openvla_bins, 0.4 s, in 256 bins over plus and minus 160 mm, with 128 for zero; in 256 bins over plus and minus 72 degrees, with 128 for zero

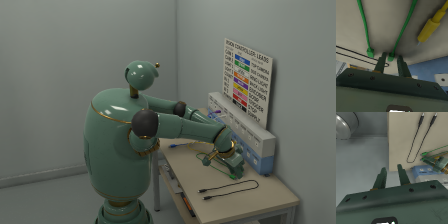R 263 235 1305, 39 73 56, -51 -33 79, 31. L 351 290 1674, 38 92 -7, 77 -27 58, 31. Base. Camera 1766, -3 -91 -40

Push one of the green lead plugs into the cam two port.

128 128 128 128 128 128 71 128 129 128 128 128 127 0 128 128 128
